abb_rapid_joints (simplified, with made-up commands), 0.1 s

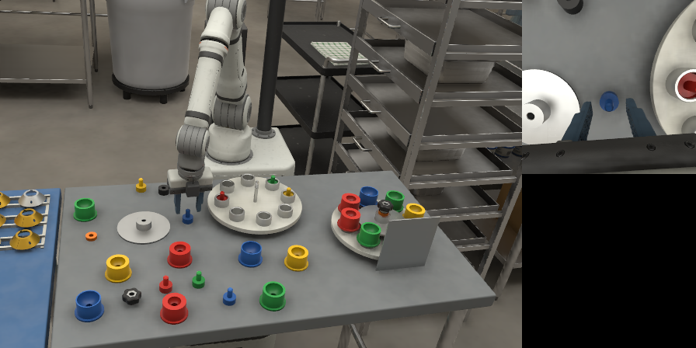R joints 23 19 120 -5 48 -25, 433 -174 47, -14 -1 -99, -10 99 0, 46. Torso joints 470. Base. Camera 1642 -316 912, -82 23 -52, 21 97 10
MoveAbsJ [23.1,19.4,120.0,-5.0,47.6,-25.3], v10, fine, tool0;
g_MoveTo 45.7;
Set_torso [470.1];
Set_base [0.0,0.0,0.0];

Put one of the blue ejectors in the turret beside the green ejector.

MoveAbsJ [23.1,20.5,120.4,-5.1,46.2,-25.1], v80, fine, tool0;
g_MoveTo 10.1;
Set_base [0.1,0.0,0.0];
